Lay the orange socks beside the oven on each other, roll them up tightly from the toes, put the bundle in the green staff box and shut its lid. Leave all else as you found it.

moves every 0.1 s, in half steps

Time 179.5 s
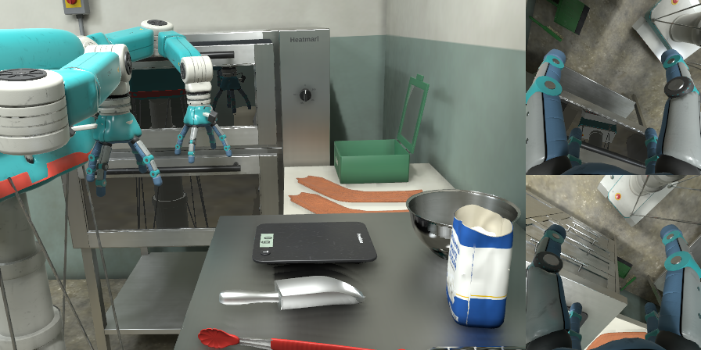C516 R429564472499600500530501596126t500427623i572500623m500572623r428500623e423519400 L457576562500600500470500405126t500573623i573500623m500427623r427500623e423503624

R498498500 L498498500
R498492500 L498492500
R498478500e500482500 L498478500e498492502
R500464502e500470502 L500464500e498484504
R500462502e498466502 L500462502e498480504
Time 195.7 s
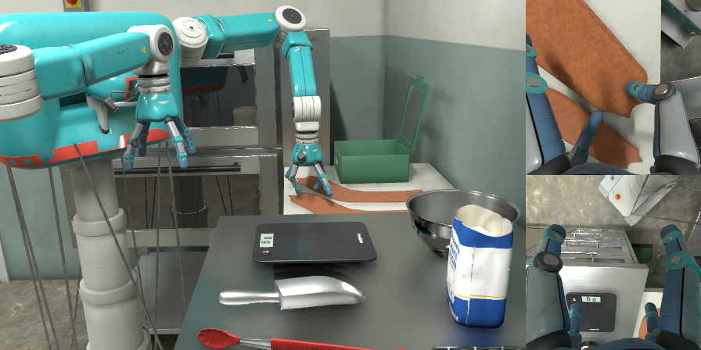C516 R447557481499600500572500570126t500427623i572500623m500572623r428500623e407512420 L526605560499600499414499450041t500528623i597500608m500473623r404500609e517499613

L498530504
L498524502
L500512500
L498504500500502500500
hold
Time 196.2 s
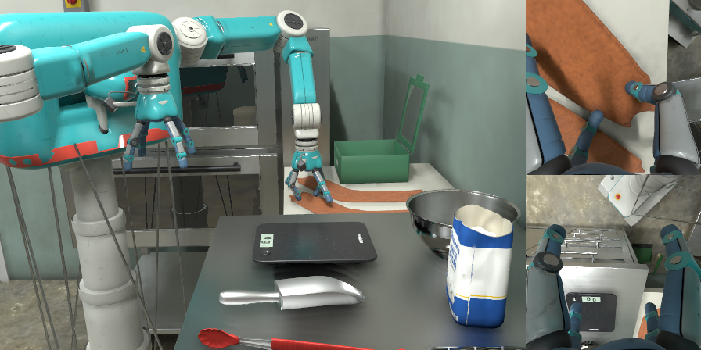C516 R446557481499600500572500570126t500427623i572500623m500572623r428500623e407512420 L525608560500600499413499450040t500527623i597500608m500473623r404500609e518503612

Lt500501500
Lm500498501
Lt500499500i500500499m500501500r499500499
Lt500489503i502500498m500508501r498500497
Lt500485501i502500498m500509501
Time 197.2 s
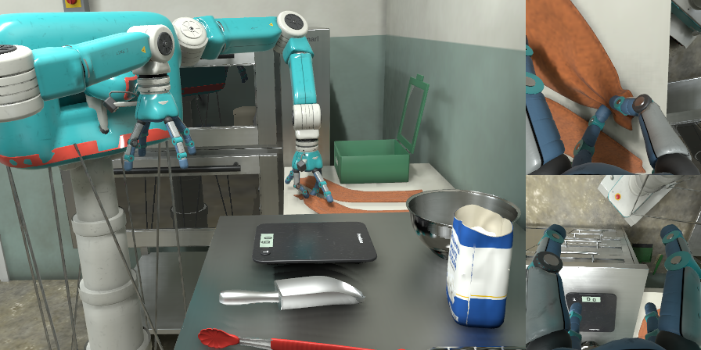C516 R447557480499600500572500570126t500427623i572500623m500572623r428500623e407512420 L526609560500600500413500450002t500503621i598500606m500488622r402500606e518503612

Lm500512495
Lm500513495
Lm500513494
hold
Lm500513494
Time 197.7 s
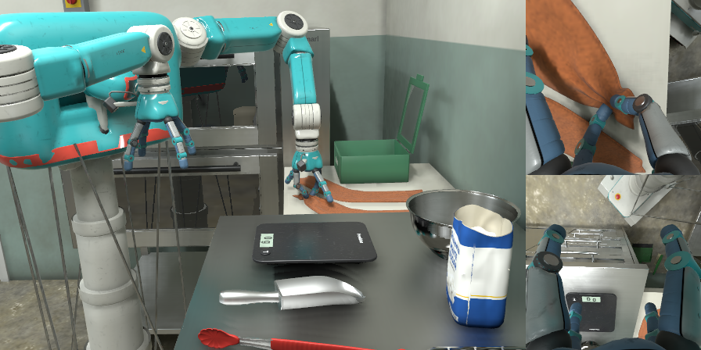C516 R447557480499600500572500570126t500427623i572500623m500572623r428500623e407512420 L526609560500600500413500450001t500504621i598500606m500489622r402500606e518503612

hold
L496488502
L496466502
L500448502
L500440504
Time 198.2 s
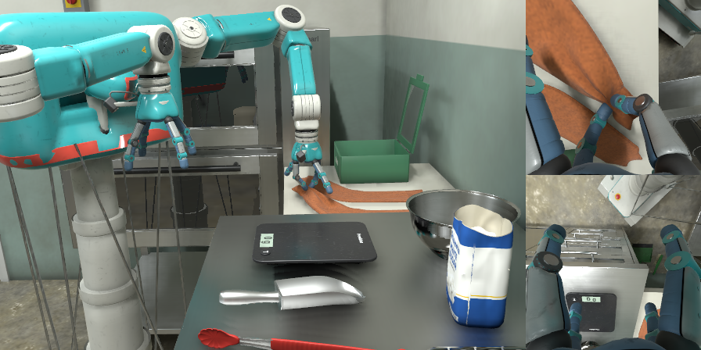C516 R447557480499600500572500570126t500427623i572500623m500572623r428500623e407512420 L525601561500600500413499450001t500505622i598500606m500490623r402500606e517499614

L501438508500502500500
L503438512500504500500
L501454510
L499478506
hold
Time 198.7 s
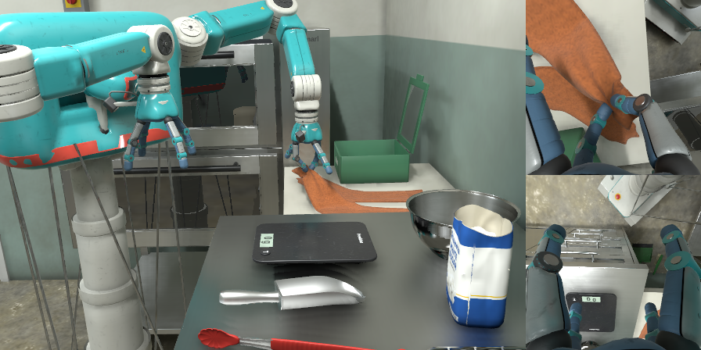C516 R447557481499600500572500570126t500427623i572500623m500572623r428500623e407512420 L526590563500600499412499452001t500505622i598500606m500490623r402500606e513490618

hold
hold
hold
L506480527500508500500
L511464555500516500500
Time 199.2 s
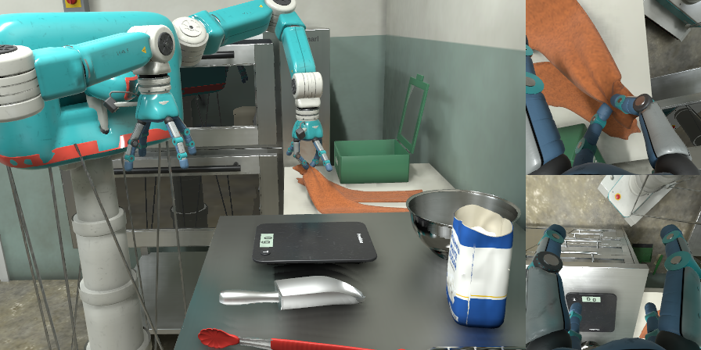C516 R447557480499600500572500570126t500427623i572500623m500572623r428500623e407512420 L527588567499600500410499456001t500505622i598500606m500490623r402500606e511488619

L514462569500518498500
L514470573500518498500
L516484576500518500500
L516498574500518500500
L514518567502514500500
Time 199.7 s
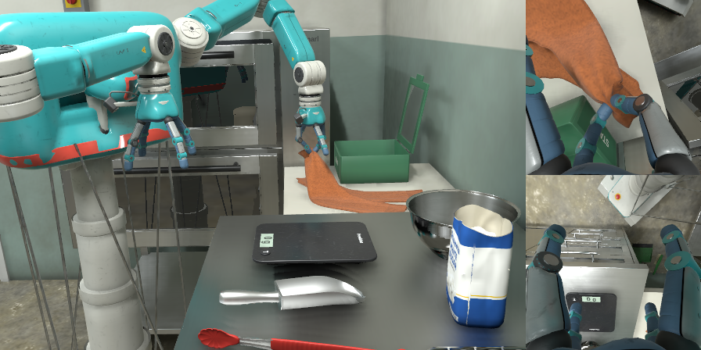C516 R447557480499600500572500570126t500427623i572500623m500572623r428500623e407512420 L531584586500600499404500471001t500505622i598500606m500490623r402500606e501477625

L511534559502508500500
L510546549
L509552541
L505554533
L504552524
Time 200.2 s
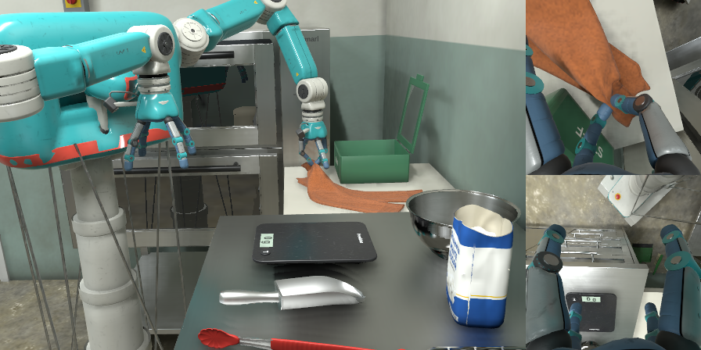C516 R447557481499600500572500570126t500427623i572500623m500572623r428500623e407512420 L534598598499600500404499473001t500505622i598500606m500490623r402500606e504482624

L501548516
L501542508
L499536506
L500530502
L500516500
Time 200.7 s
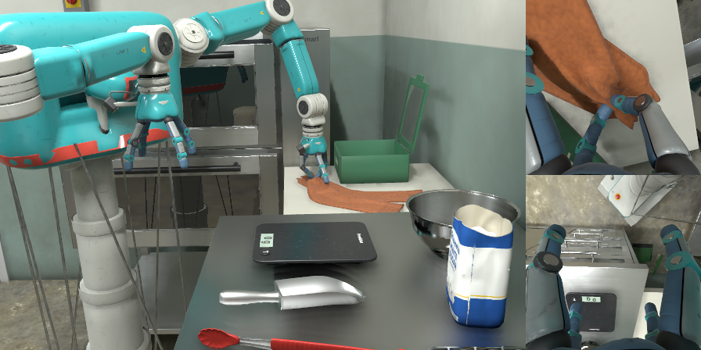C516 R447557481499600500572500570126t500427623i572500623m500572623r428500623e407512420 L534609599500600500404500473001t500505622i598500606m500490622r402500606e509490623

hold
hold
hold
L498502500
Lt500505500m500496500
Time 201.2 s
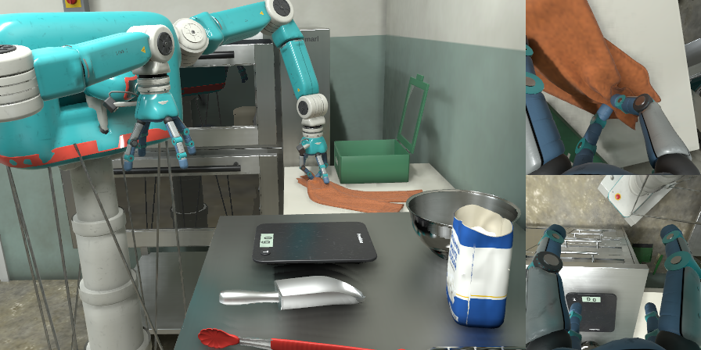C516 R446557480499600500572500570126t500427623i572500623m500572623r428500623e407512420 L534609599500600500404500473001t500505622i598500606m500490623r402500606e509490622

Lt500513500m500492500
Lt500514501m500492500
Lt500517502m500490501
Lt500515503m500489502
Lm500488501
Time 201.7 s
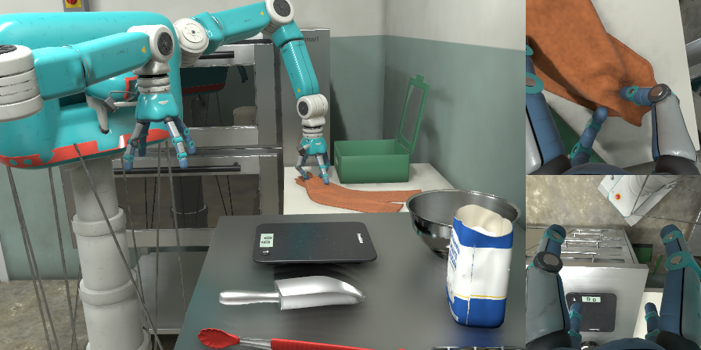C516 R447557480499600500572500570126t500427623i572500623m500572623r428500623e407512420 L534609599500600500404500473025t500520621i598500606m500481622r402500606e509490622

Lm500490501
hold
hold
hold
hold
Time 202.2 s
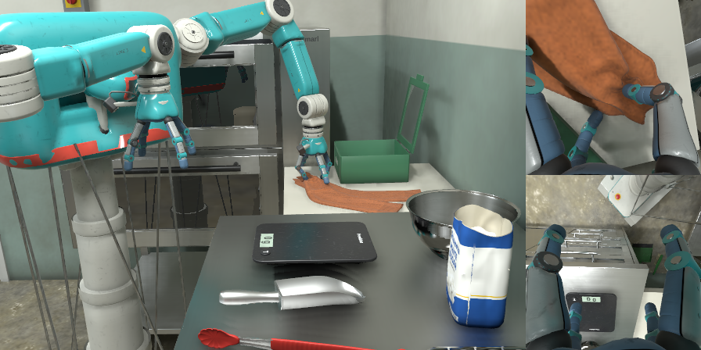C516 R447557480499600500572500570126t500427623i572500623m500572623r428500623e407512420 L534609599500600500404500473038t500523622i598500606m500472623r402500606e509490622

hold
hold
L498474500
L499446494
L504436476498496498500
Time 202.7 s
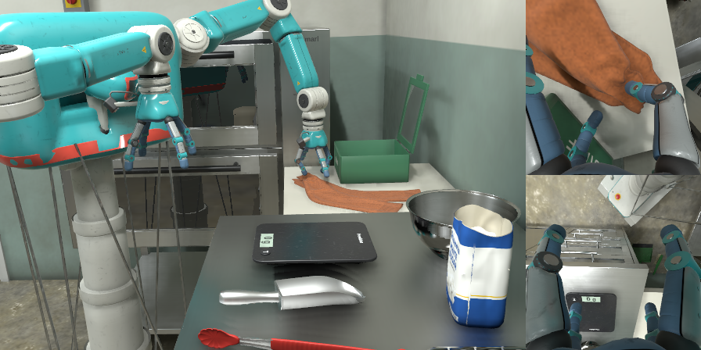C516 R447557481499600500572501570126t500427623i572500623m500572623r428500623e407512420 L534604599499600500404500473042t500527623i598500606m500472623r402500606e507486623

L510440457498490500500t500501500
L520458433500482500500
L527476412500474500500
L530484402500472500500
L534486405500472500500
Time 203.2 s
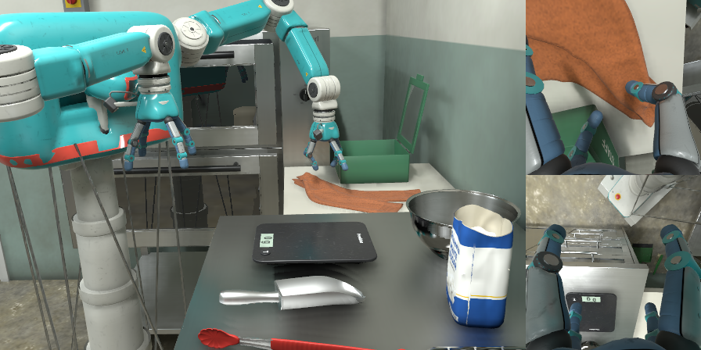C516 R447557480499600500572500570126t500427623i572500623m500572623r428500623e407512420 L541593577500600500411500454043t500528623i598500606m500472623r402500606e510487621

L542488409500470500500e542536457
L550490412500470500500
L558492413500470500500
L561496419498470500500
L565496421498470500500
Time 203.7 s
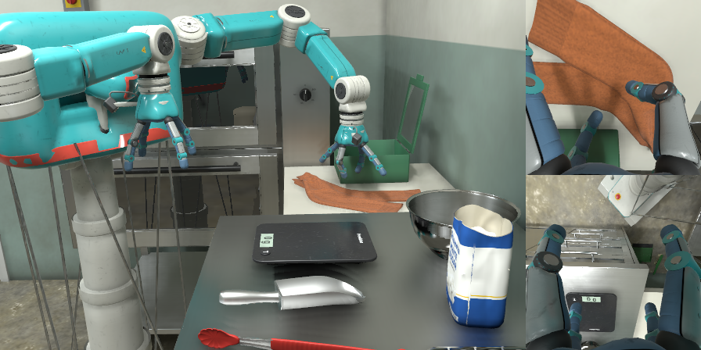C516 R447557480499600500572500570126t500427623i572500623m500572623r428500623e407512420 L556591553499600500428499430043t500528623i598500606m500472623r402500606e521498607

L565496423500470500500
L565498421500468500500
L561496425500470498500e525528418
L536496455500482498500e515516447
L511496487e503504484
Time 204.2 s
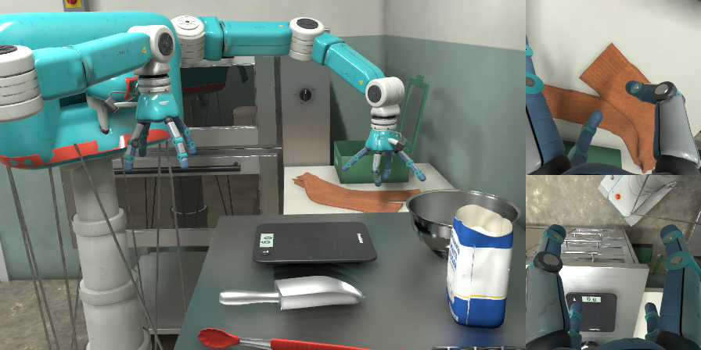C516 R447557480499600500572500570126t500427623i572500623m500572623r428500623e407512420 L569591536499600500446500416043t500528623i598500606m500472623r402500606e528507588

hold
hold
hold
L500498500
L502512502498500498500
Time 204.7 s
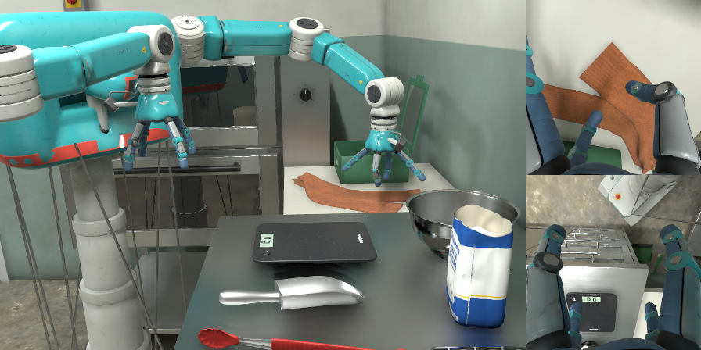C516 R447557480499600500572500570126t500427623i572500623m500572623r428500623e407512420 L569591536500600500446500416043t500528623i598500606m500472623r402500606e528507588

L506536502496500496500
L510552503496500496500
L510554503496498496500
L508546503498498496500
L504536502498500496500
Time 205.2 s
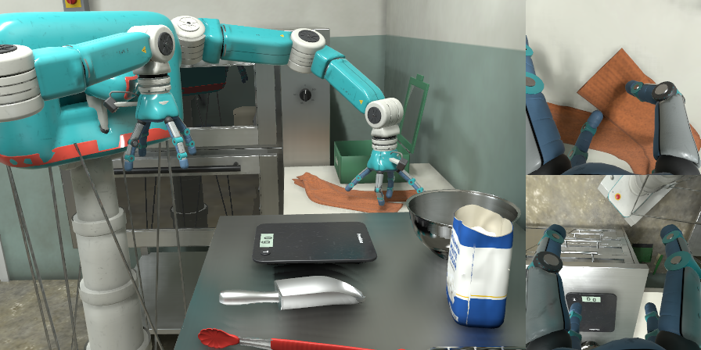C516 R447557480499600500572500570126t500427623i572500623m500572623r428500623e407512420 L572605536503600497447499415043t500528623i598500606m500472623r402500606e527514586

L500528502
L498522502
L498516500
hold
hold
hold
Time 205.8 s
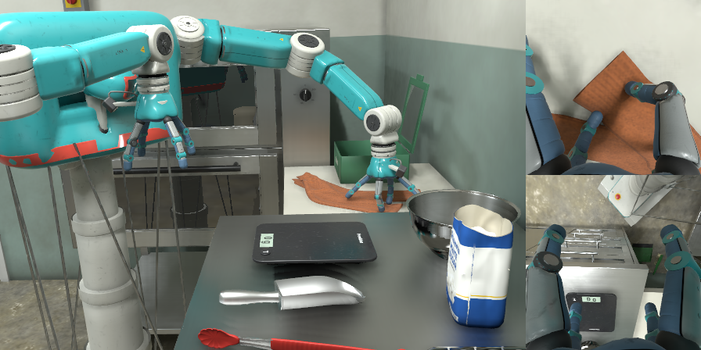C516 R446557481499600500572500570126t500427623i572500623m500572623r428500623e407512420 L572608536504600496446499416042t500527623i598500606m500472622r402500606e527517584

hold
Lt500488502m500508502
Lt500485500m500508501
Lt500484499m500509501
Lt500480494m500511498
Lt500484494m500511498
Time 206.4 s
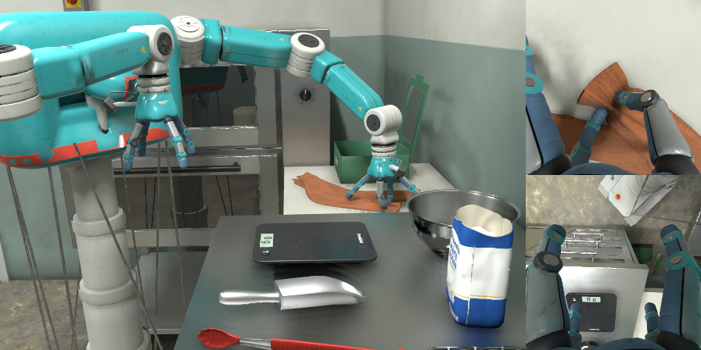C516 R446557481499600500572500570126t500427623i572500623m500572623r428500623e407512420 L572608536505600496446500416014t500509622i598500606m500481623r402500606e527517584

Lm500511498
Lm500511498
Lt500496498m500511497
Lm500512496
Lm500513495
hold
Lm500513495
hold
L496504500m500513494
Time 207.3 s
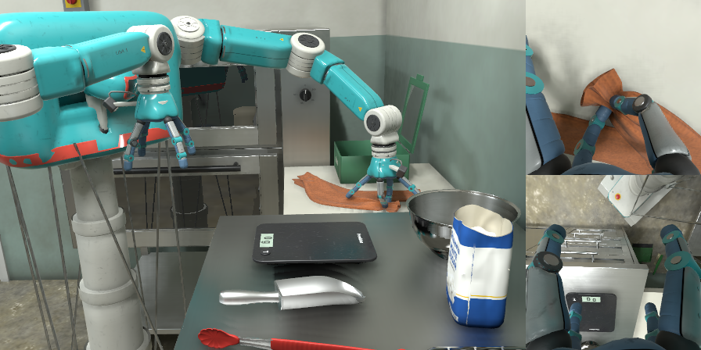C516 R446557481499600500572500570126t500427623i572500623m500572623r428500623e407512420 L572608536505600497447500415002t500503621i598500606m500488622r402500606e527517584

L496486502498498498500m500514494
L500466504496496496500
L507452513495494494500
L510448519495490492500
L518452526495484492500
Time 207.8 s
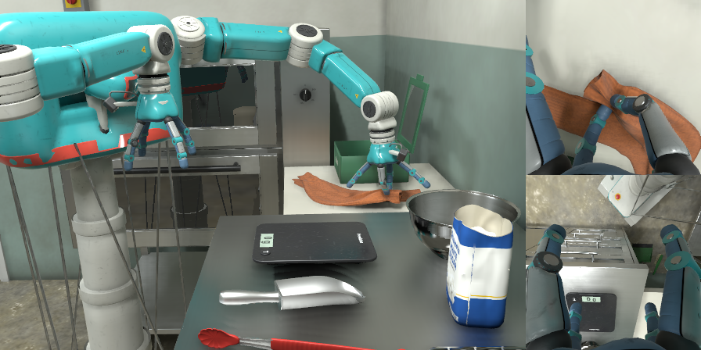C516 R447557481499600500572500570126t500427623i572500623m500572623r428500623e407512420 L574599539511599494452500412002t500504622i598500606m500489623r402500606e527511590

L522460526497480494500
L515476517498486496500
hold
hold
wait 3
L498498504
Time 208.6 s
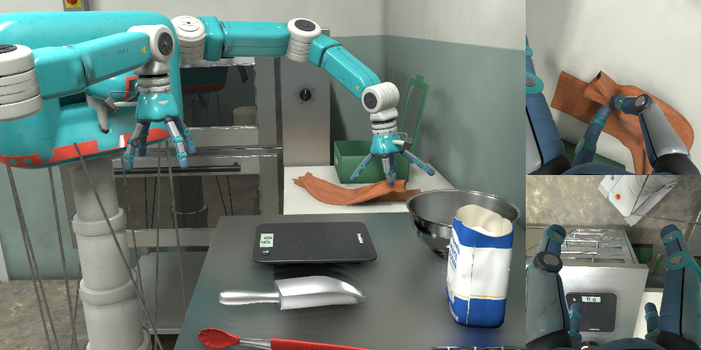C516 R447557480499600500572500570126t500427623i572500623m500572623r428500623e407512420 L577595542514599494459500409002t500504622i598500606m500489623r402500606e526508594

hold
L500498502
hold
hold
hold
L514498519498486498500
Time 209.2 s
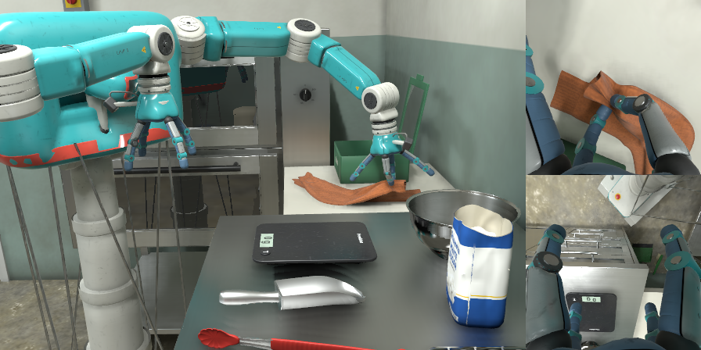C516 R447557480499600500572500570126t500427623i572500623m500572623r428500623e407512420 L577595542514599494460500408002t500504622i598500606m500489623r402500606e526508594

L533498539498474498500
L540498550500468498500
L538498547500468498500
L535506543500472498500
L533516541500480498500
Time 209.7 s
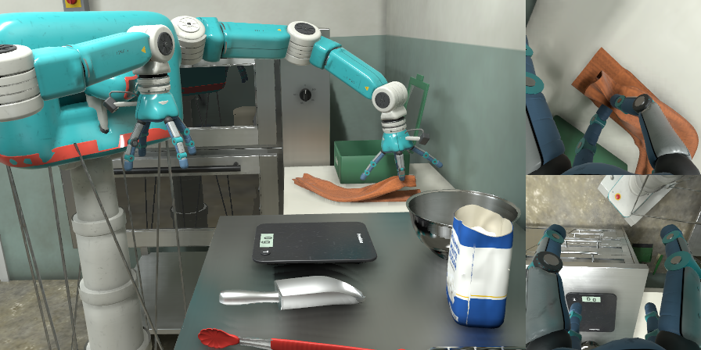C516 R447557480499600500572500570126t500427623i572500623m500572623r428500623e407512420 L587596554517599497485500401002t500504622i598500606m500489623r402500606e526510594

L527526534500488498500
L522532526500494500500
L513534517500496500500
L507532511
L503530506
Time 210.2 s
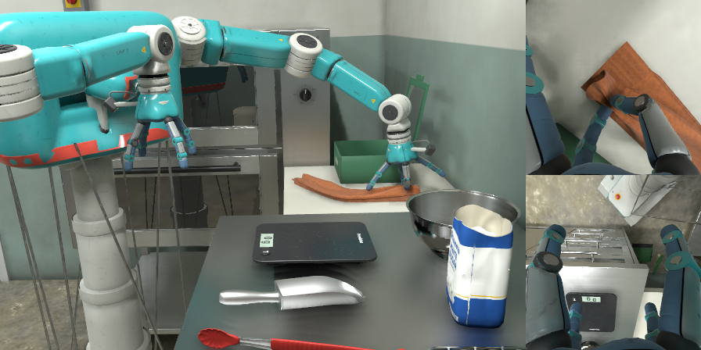C516 R447557480499600500572500570126t500427623i572500623m500572623r428500623e407512420 L592606560517599498492500400002t500504622i598500606m500489623r402500606e526518590

L502526504
L500514502
hold
hold
hold
Lt500512500m500492500
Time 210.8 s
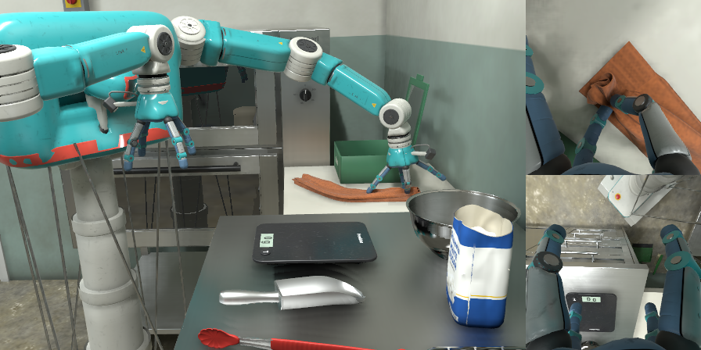C516 R446557480499600500572500570126t500427623i572500623m500572623r428500623e407512420 L593608560517599498492499400001t500504622i598500606m500490623r401500605e526520589

L498506502
Lt500514501m500492500
Lt500519502m500491500
Lt500516503m500489501
Lm500489501
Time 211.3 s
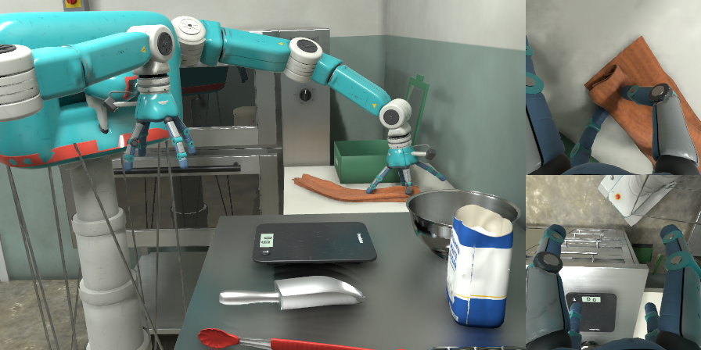C516 R446557480499600500572500570126t500427623i572500623m500572623r428500623e407512420 L593608560517599498492499400030t500523621i598500606m500479622r400500605e526520588

Lm500491501
hold
hold
hold
hold
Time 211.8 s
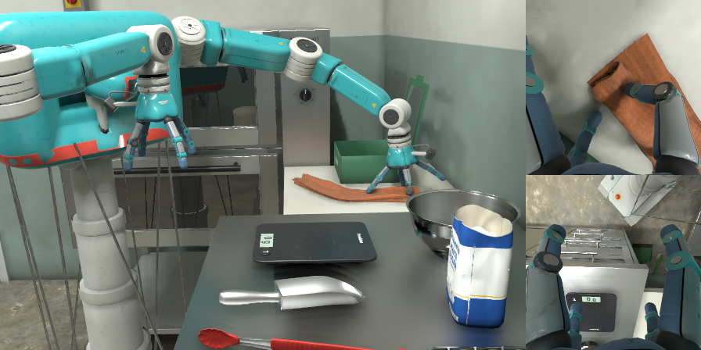C516 R446557480499600500572500570126t500427623i572500623m500572623r428500623e407512420 L593608560517599498492499400041t500525622i598500606m500470623r400500605e526520589

L498476500t500497501i498500502m500505500r504500504
L492450499502504500500
L468440503502514502500m500505500
L437444505501526508500t500497500m500505500r501500501
L415452509503536510500t500494498i498500502m500509497r501500501
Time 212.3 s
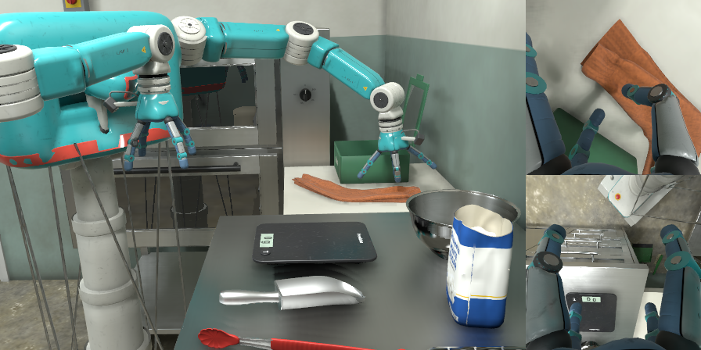C516 R447557480499600500572500570126t500427623i572500623m500572623r428500623e407512420 L584596561513599497478500402032t500522623i596500608m500477623r404500608e525510598

L405462510505542512500t500499500i500500501m500503500r499500500
L401466510505544512500t500495498i499500501m500508497r501500501
L401468512505544512500t500502501i500500499m500498501r500500499
L403474526505544512500m500498501
L408482542503544510500i503500497r498500498
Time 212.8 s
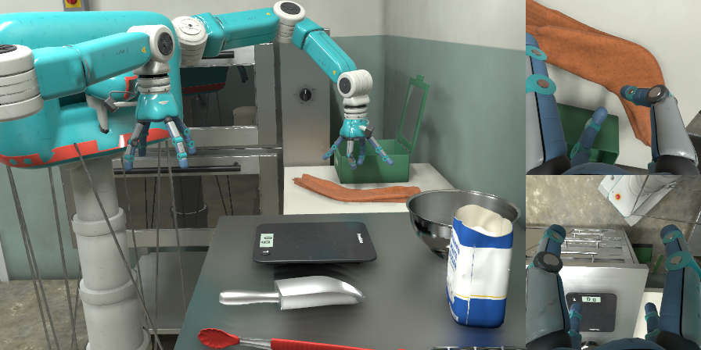C516 R447557480499600500572500570126t500427623i572500623m500572623r428500623e407512420 L557589566502600499441501420027t500520623i593500611m500480623r406500611e518496612

L419494561501542506500i503500497r498500498
L430504574502540504500r498500498
L437510581502538502500i503500497
L439512583500538502500
L441512585500538500500r498500498
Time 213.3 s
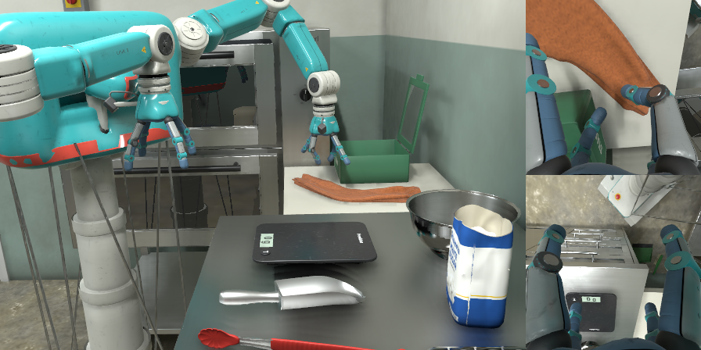C516 R447557481499600500572500570126t500427623i572500623m500572623r428500623e407512420 L539591587500600500415500447029t500521623i593500611m500479623r407500612e507484622

L445510580500534500500
L466506549500520500500r498500498
Lr498500498
L500500500500502500500r496500496
L500498500
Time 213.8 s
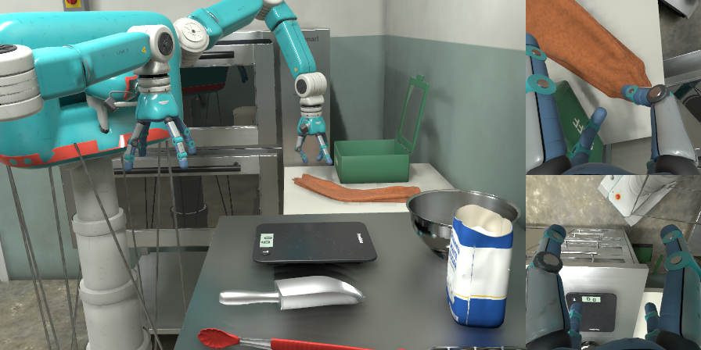C516 R447557480499600500572500570126t500427623i572500623m500572623r428500623e407512420 L533593596500600499409500459029t500521623i593500611m500479623r408500613e503479625

hold
hold
hold
L490530497500494502500
L480560496500488502500
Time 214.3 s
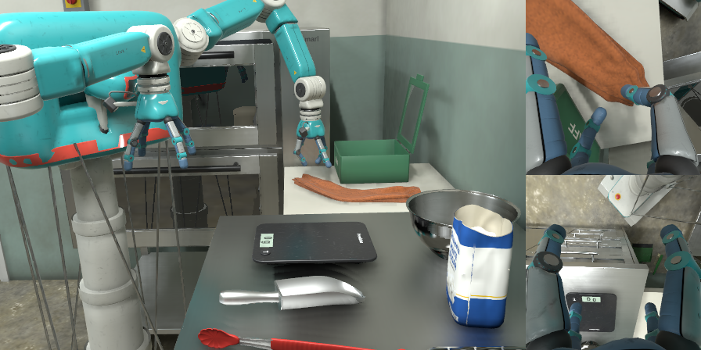C516 R447557480499600500572500570126t500427623i572500623m500572623r428500623e407512420 L532595595500600499410499457029t500521623i593500611m500479623r408500612e504480624

L482562500500490500500
L490548501
L494536499500498500500
L498528500
L500516502
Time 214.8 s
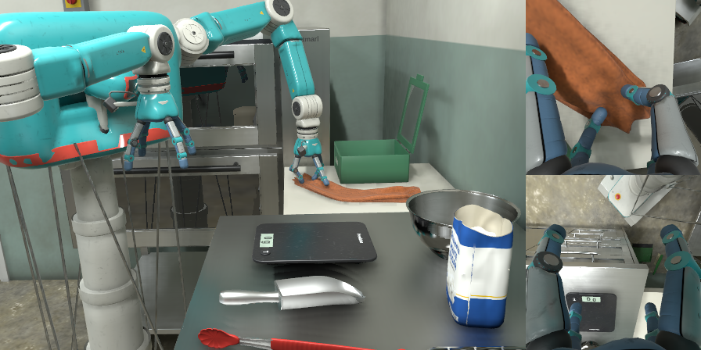C516 R447557480499600500572500570126t500427623i572500623m500572623r428500623e407512420 L530609595500600500412499452027t500521623i593500611m500480622r408500612e509490623

L494504498500498500500
L479504482500490500500
L463504463500482500500
L458504446500474502500t500502501m500499501
L465504437498468502500e517520483
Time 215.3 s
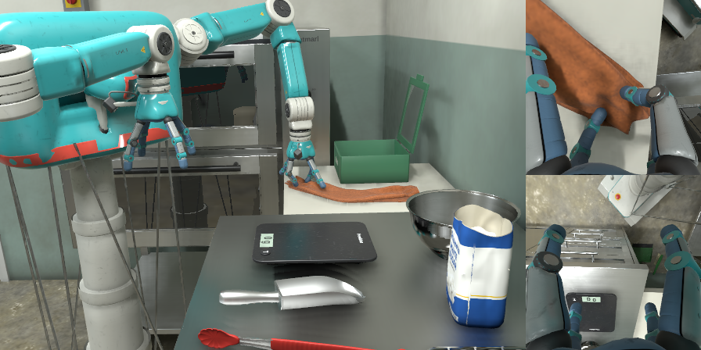C516 R446557480499600500572500570126t500427623i572500623m500572623r428500623e407512420 L523608587500600500421500439027t500519622i593500611m500479622r408500612e510491622

L476504430498466502500t500503502m500499502e522528478
L484504424498464502500
L490506425500464502500t500504501m500498502
L495506421500464502500t500504501
L497506419498464500500
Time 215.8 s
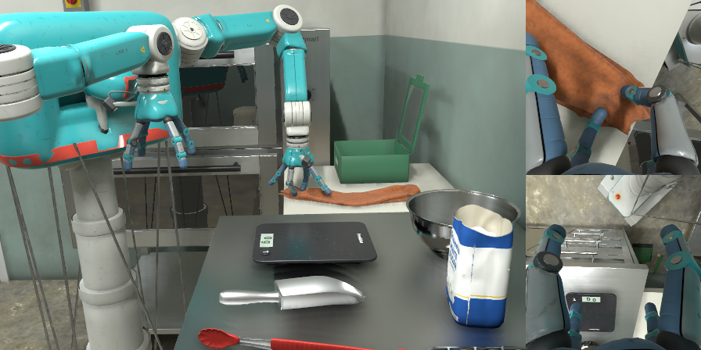C516 R446557481499600500572500570126t500427623i572500623m500572623r428500623e407512420 L520608567500600500445500417028t500521623i593500611m500479623r408500612e515499616

L497506421498466500500
L496506423498470502500
L496508425498470502500m500498502
L496508429500472502500t500504502
L494508433500474502500
